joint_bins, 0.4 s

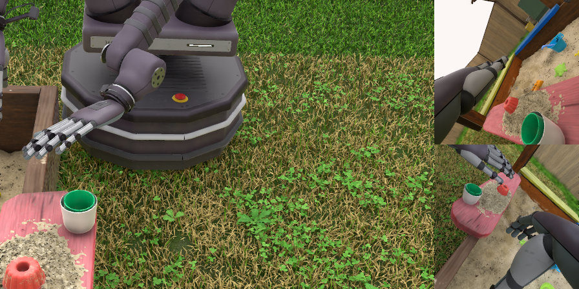R joints 4 19 -12 113 -21 7 -1, 592 -387 468, 0 0 -100, 100 0 0, 114, tips 15 -24 137, 21 109 141, 4 109 141, -13 110 136, -28 111 118. L joints -27 71 1 65 -19 -10 -23, 801 -211 432, 50 -18 -85, -47 77 -44, 32, tips 63 -117 84, 27 -159 110, 4 -169 118, -18 -160 112, -41 -136 97. Torso joints 55. Camera 1827 -153 1204, -81 17 -56, 14 99 10

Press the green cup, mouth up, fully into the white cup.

128 128 128 128 128 128 128 255 128 128 128 128 128 128 128 128 128 128 128 128 128 128 128 158 144 157 132 116 103 136 70 128 127 127 128 128 128 128 128 128 128 128 128 128 128 128 128
